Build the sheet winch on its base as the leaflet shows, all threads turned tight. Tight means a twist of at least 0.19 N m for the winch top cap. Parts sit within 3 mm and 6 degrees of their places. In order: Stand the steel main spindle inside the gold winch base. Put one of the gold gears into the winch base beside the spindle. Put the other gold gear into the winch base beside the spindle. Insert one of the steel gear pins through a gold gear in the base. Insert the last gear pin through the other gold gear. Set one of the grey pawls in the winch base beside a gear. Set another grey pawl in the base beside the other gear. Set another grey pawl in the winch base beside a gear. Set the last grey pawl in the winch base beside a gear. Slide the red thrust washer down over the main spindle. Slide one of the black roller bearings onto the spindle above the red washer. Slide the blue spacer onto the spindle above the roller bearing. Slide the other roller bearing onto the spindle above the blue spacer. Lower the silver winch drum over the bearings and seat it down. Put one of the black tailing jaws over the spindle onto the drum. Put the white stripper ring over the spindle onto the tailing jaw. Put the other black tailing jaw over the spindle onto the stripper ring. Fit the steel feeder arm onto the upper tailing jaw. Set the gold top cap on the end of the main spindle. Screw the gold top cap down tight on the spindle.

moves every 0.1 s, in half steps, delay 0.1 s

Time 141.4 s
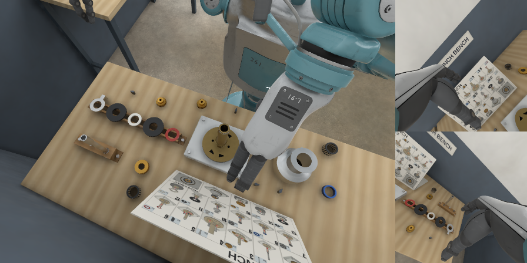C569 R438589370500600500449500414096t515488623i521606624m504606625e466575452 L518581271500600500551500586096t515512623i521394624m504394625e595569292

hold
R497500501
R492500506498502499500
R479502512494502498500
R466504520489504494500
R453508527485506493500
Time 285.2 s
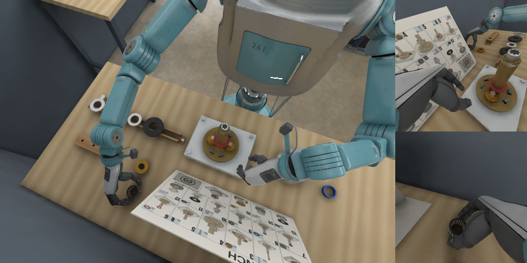C569 R437678261540588474446500416057t515511624i521583625m504583625e450631364 L531653280485587547577480561014t515474625i516433626m506456574e620637292

hold
Rt500503500i500497500m500497500
Rt500505500i500495500m500495500
Rt500505500i500495500m500495500
Rt500505500i500495500m500495500
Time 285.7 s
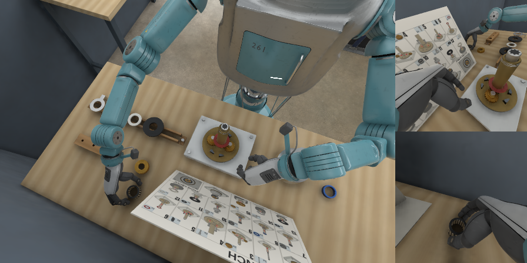C569 R437679261539589475446500416053t515513624i521580626m504581625e450630364 L531653279485587547577480561014t515474625i516433626m506456574e620637292

Rt500504500i500495500m500495500
Rt500504500i500495500m500495500
Rt500504500i500495500m500495500
Rt500504500i500494500m500495500
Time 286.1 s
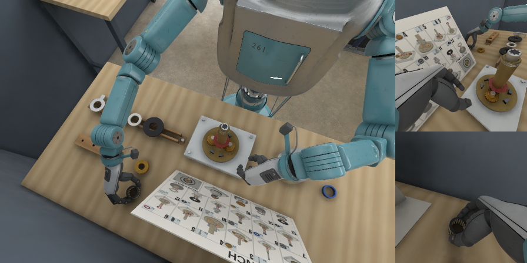C569 R437679261539589475446500416043t515517624i521575626m504575625e450630364 L531653279485587547577480561014t515474625i516433626m506456574e620637292

Rt500502500i500498500m500499500
Rt500509499i500495499m500498499
Rt501515497i500492498m500497498
Rt501517496i499491497m500496498
Rt501517496i499489497m500494498
Rt501516497m500493499
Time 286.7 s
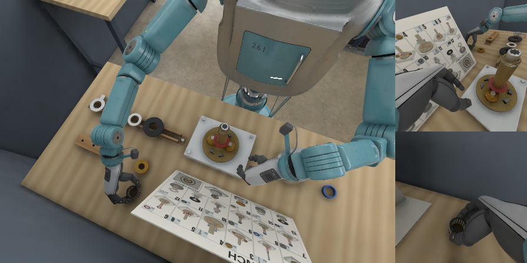C569 R437679261539589475446500416037t515520624i521572625m504573625e450630364 L531653279485587547577480561014t515474625i516433626m506456574e620637292

hold
hold
R500490500
R500480500
R500474500
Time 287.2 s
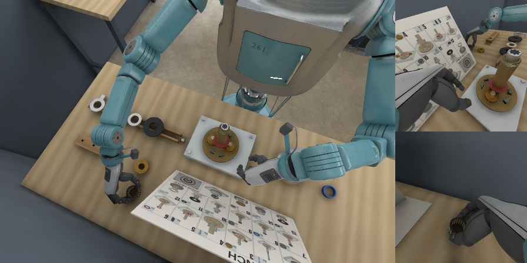C569 R437678261539589475446500416037t515520624i521572625m504572625e450630364 L531653279485587547577480561014t515474625i516433626m506456574e620637292

R500478500e491486503
R500486500
hold
R500500500
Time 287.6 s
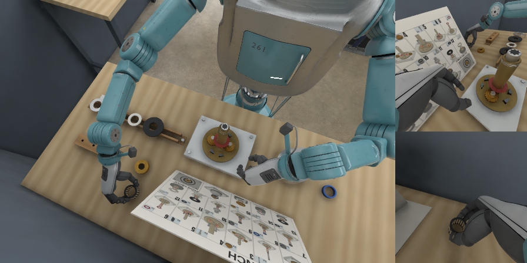C569 R437674261539589475446500416037t515520624i521572625m504572625e448628364 L531653279485587547577480561014t515474625i516433626m506456574e620637292

hold
R500498500
R500490500e504498499 L500492500e502490501
R500476500e513490498 L500478500e501476503
R500462500498500499500e518476495 L500462500e499464508
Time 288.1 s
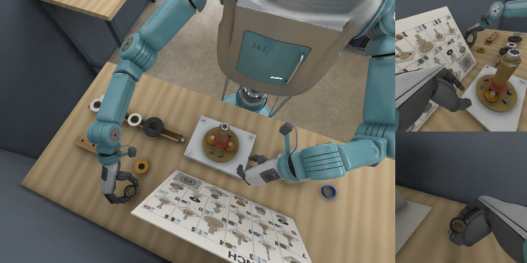C569 R437673261539589475446500416037t515520624i521572625m504572625e448628364 L531653279486587547577480561014t515474625i516433626m506456574e620637292

R499452502e518464495 L501452503498500499500e497456510
R502444501e518458495 L501444503e496452507
R500450500e516458495 L500450500e498454508
R500456500e516458495 L500458500e498456508
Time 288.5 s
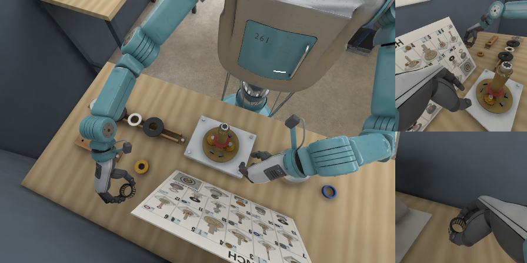C569 R437663261539588474446499416037t515520624i521572625m504572625e452621364 L531643280486588546577480561014t515474625i516433626m506456574e619628293

R499460502e516458495 L500462500e499458510
R500456500e517454493 L500456500e499456508
R500456500e515452492 L500456500e499456508
R501458498e515452492 L500460500e499456508
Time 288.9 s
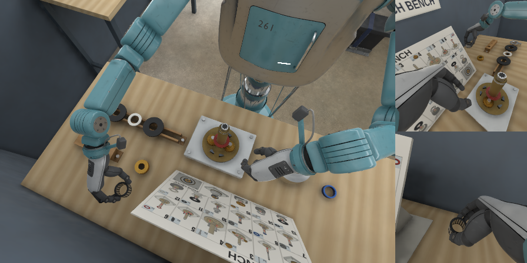C569 R437654261539588474446499416037t515520624i521572625m504572625e455612362 L531634280486587546577480561014t515474625i516433626m506456574e618618295

R500460500e515454492 L500460500e499456508
R500458500e515452492 L500458500e498456508
R500458500e515452492 L501456498e498456508
R500462500e516452490 L500460500e497458510
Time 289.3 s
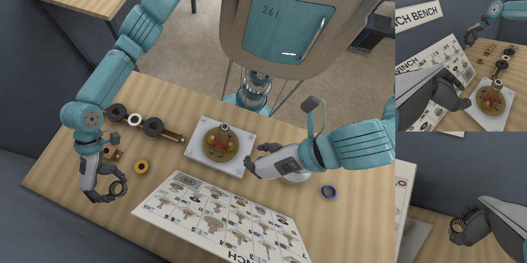C569 R437645261539588474446499416037t515520624i521572625m504572625e458602361 L531625280486587546577480561014t515474625i516433626m506456574e618609297

R500472500502500501500e518452489 L500472500e498464512
R500486500e514470490 L498486499502500501500e499480508
Re508492494 Le499494504
hold
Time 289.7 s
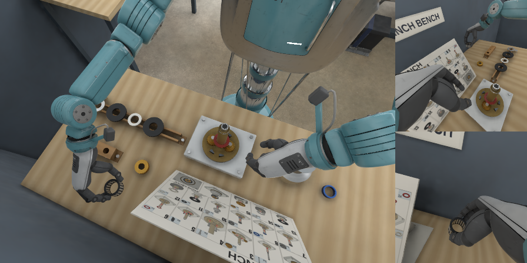C569 R437639261539588474446500416037t515520624i521572625m504572625e462593359 L531619280486587546577480561014t515474625i516433626m506456574e617601299

L500498500
hold
hold
R507496504 L500508500
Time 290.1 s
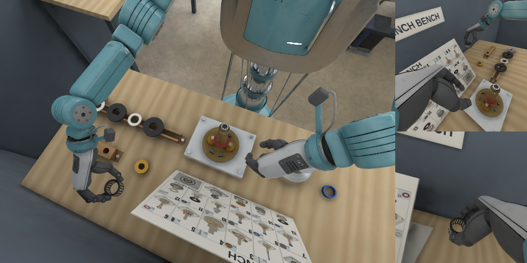C569 R437639261539588475446500416037t515520624i521572625m504572625e462593359 L531619280485587547577480561014t515474625i516433626m506456574e617602299

R520492511500496500500 L500522500
R539488521500492500500 L500544500
R560480530500488500500 L502566501
R576476537501484498500 L502584501
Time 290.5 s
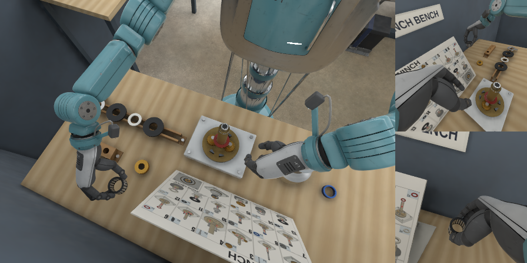C569 R441637263540589476448500415037t515520624i521571625m504572625e461598363 L531623280485587547577480561014t515474625i516433626m506456574e618603300

R584472544501482498500 L502596501498500499500
R590472546500482500500 L500594500
R592474547500482500500 L499584502
R594476547501482498500 L500566500
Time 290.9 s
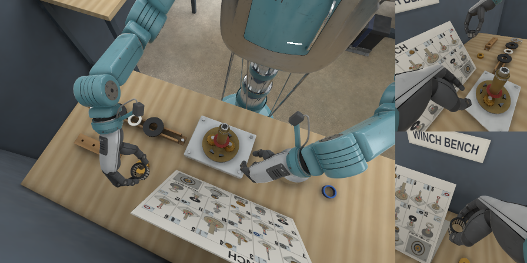C569 R458632272542589480458499409037t515520624i521571625m504572625e460607374 L531642280486587547577480561014t515474625i516433626m506456574e619610305

R594480547501480498500 L502546501
R594482547501480498500 L500524500
R594484547501480498500
R594488547501480498500 L500500500
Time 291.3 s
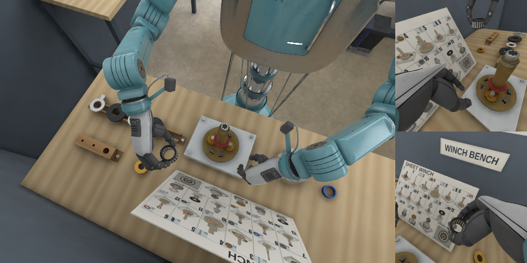C569 R478628283544589486470499404037t515520624i521571625m504572625e460612381 L531653280486587546577480561014t515474625i516433626m506456574e619613308

R594492547501480498500
R592494547501482498500
R591494544500482500500
R580494539500484500500
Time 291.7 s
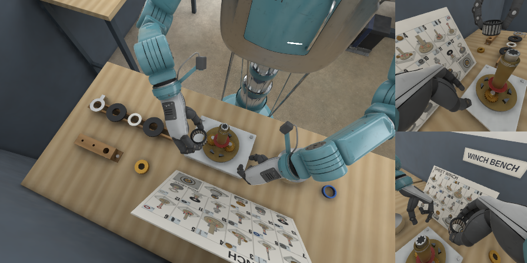C569 R495626292546588491482500402037t515520624i521571625m504572625e463616384 L531653280486587546577480561014t515474625i516433626m506456574e619613308

R565496532501486498500
R545504523501490498500
R527512513500494500500
R511518506
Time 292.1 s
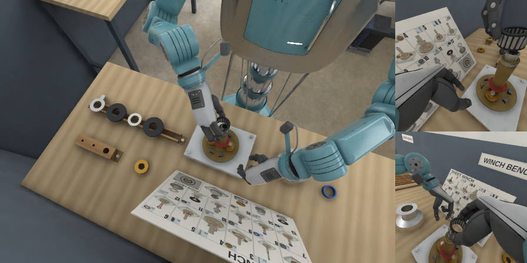C569 R512626300547588496493499400037t515520624i521571625m504572625e466618385 L531653280486587546577480561014t515474625i516433626m506456574e619613308

R504518501
R500512500
hold
hold
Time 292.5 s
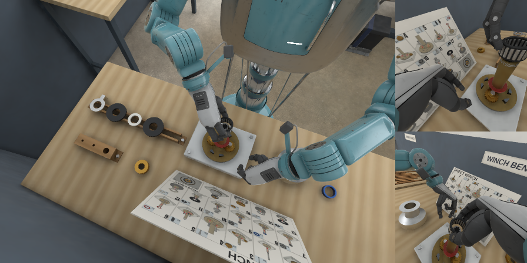C569 R514629301547588497494499400037t515520624i521571625m504572625e467620387 L531653280486587546577480561014t515474625i516433626m506456574e619613308

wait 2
R500502500
R500504500501500503500
R501506503502500507500
R501508503502500507500
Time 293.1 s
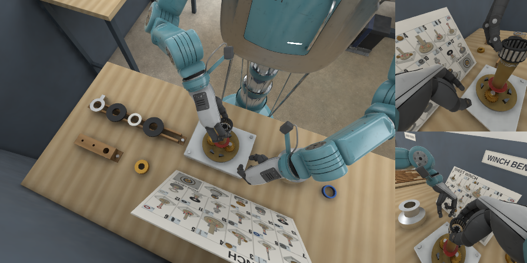C569 R513630301545589497494500400037t515520624i521571625m504572625e467620387 L531653280486587546577480561014t515474625i516433626m506456574e619613308

R501510503500500506500
R500512500
R500512500
R500510500
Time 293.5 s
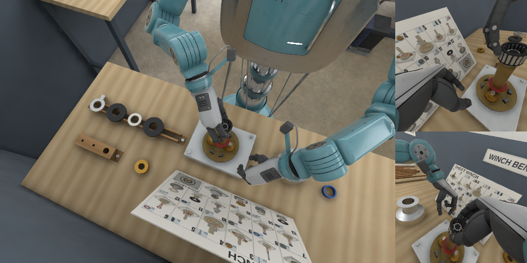C569 R514632301542591497494500400037t515520624i521571625m504572625e467620387 L531653280486587546577480561014t515474625i516433626m506456574e619613308

R500506500
hold
hold
R500512500
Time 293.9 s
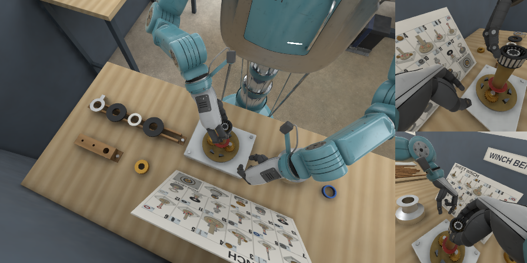C569 R514633301542591498494500400037t515520624i521571625m504572625e467620388 L531653280486587546577480561014t515474625i516433626m506456574e619613308

R500528500
R500548500
R500562500
R500570500t500517497m501493498
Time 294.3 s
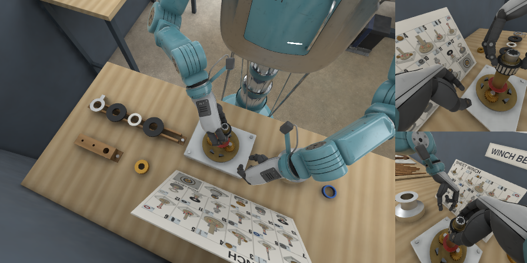C569 R514639301542591498494500400037t515519624i521571625m504572625e468622390 L531653280486587546577480561014t515474625i516433626m506456574e619613308

R500570500
R500560500
R500548500
R500534500
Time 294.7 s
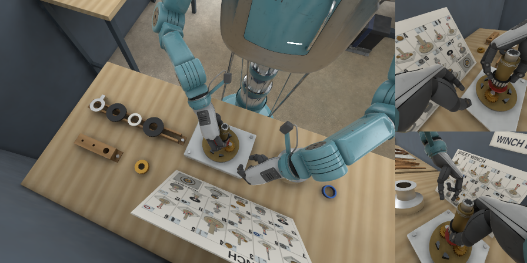C569 R514654301542591498494500400037t515519624i521571625m505572625e471624394 L531653280486587546577480561014t515474625i516433626m506456574e619613308

R500520500
R500508500
hold
hold
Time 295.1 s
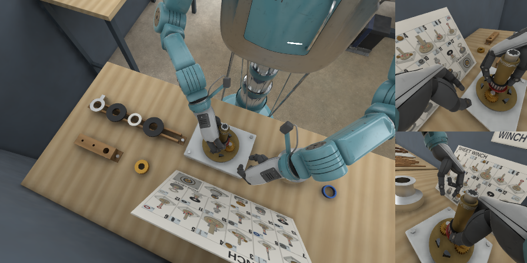C569 R514658301542591497494500400037t514519624i521571625m505572625e472625395 L531653280486587546577480561014t515474625i516433626m506456574e619613308

R500500500 Lt500501500i500498500m500501501
Lt500509501i500489502m500500511
Lt500523501i500475501m498486535
Lt500533499i503468499m498463547
Lt500530497i504475497m497442538
Li505485497m500456517
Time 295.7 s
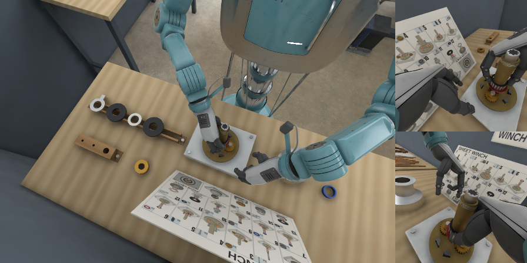C569 R514658301542591497494500400037t514519624i521571625m505572625e472625395 L531653280486587546577480561039t515488626i516415628m505452598e619613308

Lm501470502
Rt502517497i500490499
Lm500493500
hold
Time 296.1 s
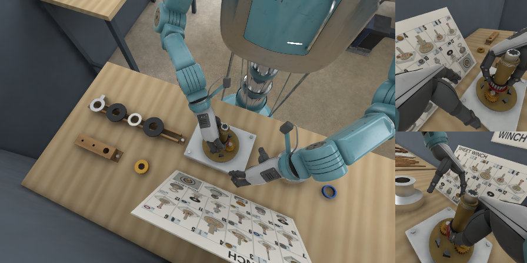C569 R514658301542591497494500400037t515519624i521571625m505572625e472625395 L531653280486587546577480561096t515512623i521395624m504396625e619613308

hold
Rt501509499i499495499m500497499 L513498494496498501500t500490501i500505501m500507500
Rt499500500i500500499m500499500 L530494487494498500500t500485501i500511501m500512500
Rt500499500i500501500m500501500 L552492477490496499500t500485501i500512501m500511500
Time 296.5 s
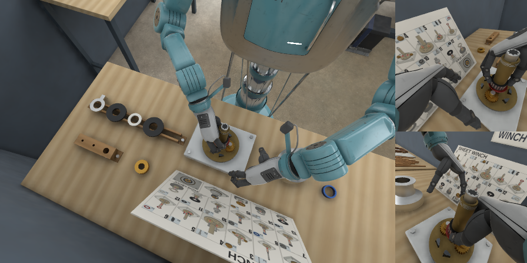C569 R514658301542591497494500400037t515519625i522571626m505572625e472625395 L532653279485588545577481561096t515510624i521396625m504395626e620613308

R500498500t500499500i500502500m500502500 L567488469485494499500t500488500i500511500m500512500
R496486501t500499500i500502500m500503500 L581486463481494500500t500494500i500511500m500512500
R489470501t500498500i500503500m500503500 L591484460481494500500t500494500i500510500m500511500
R468456502t500492500i500509500m500508500 L595488461482492498500t500495500i501500500m500499500
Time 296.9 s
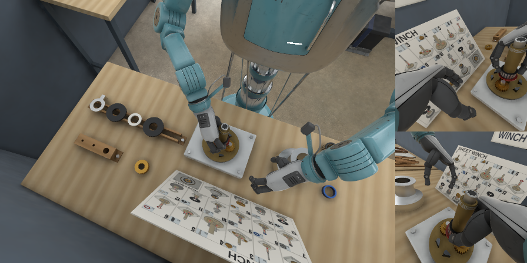C569 R513657301542591498494500400042t515517625i522574626m505574626e471625395 L545650273484592535574488566067t515493624i521411626m504411625e632612309

R447450502t500494500 L595492461482492498500t500494500i500498500m500498500
R439456501503498499500t500497500i500505500 L597502466482494496500t500501500i500499500m500501500
R439468499504496499500 L597512473484494497500t501500500i500504500
R441490495511492499500 L597526479488494498500t500501500
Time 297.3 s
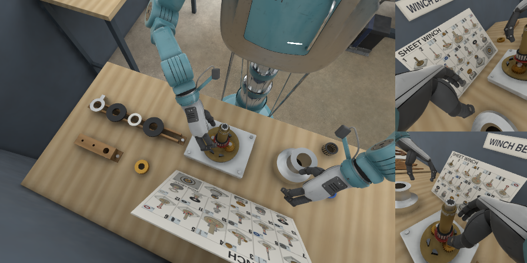C569 R504647302542591498495500400055t515511625i522582626m504582626e465621395 L565649264484596522570496571060t515488624i521413626m504413626e649609313

R441512487516488497500 L597536485492496498500t500499500i500501500m500502500
R445530482520486496500 L593548492494498498500
R452538480520484496500 L587556499t500497500i500501500
R464532486518488497500 L583560504t500499500i500501500
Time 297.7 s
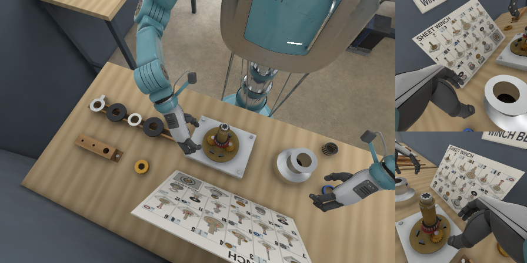C569 R492649300544589511503511401055t515512625i522582626m505582626e460615389 L586656261485598514568500573058t515489624i521416626m504417626e663605320

R475520492511492499500 L576556506t500498500i500502500m500501500
R489510496506496502500 L563548506t500501500
R496504499 L547540505
R498502499500500500500 L527534502
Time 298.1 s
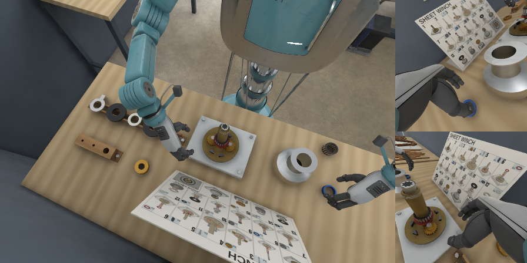C569 R486653298544587522510520402055t515512625i522582626m505582626e460612383 L601668262484598514568500573055t515487624i521418626m504417626e670602326

L510528501
R500500500 L502518501
L500506500
hold
